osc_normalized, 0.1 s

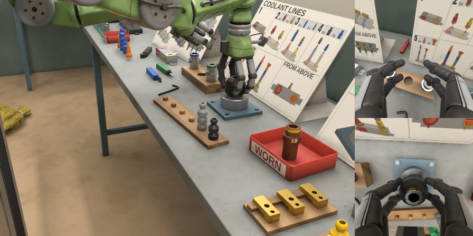R 565 2 74, -1 0 -100, 8 -100 0, 45, tips 19 -31 147, 18 30 147, -18 30 147, -18 -30 147. L 566 222 155, 77 23 -60, 29 -96 0, 37, tips 18 27 146, 18 -26 146, -18 -31 147, -18 31 146. Base. Camera 63 -880 456, 31 84 -43, 94 -35 0

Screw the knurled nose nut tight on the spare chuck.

[-0.002, 0.002, 0.000, 0.001, 0.003, -0.287, 0.59, 0.000, 0.080, -0.039, 0.000, -0.104, -0.066, 0.000, -0.104, -0.063, 0.000, 0.104, -0.066, 0.000, 0.000, 0.000, 0.000, 0.000, 0.000, 0.40, 0.000, 0.000, 0.000, 0.000, 0.000, 0.000, 0.000, 0.000, 0.000, 0.000, 0.000, 0.000, 0.000, 0.000, 0.000]
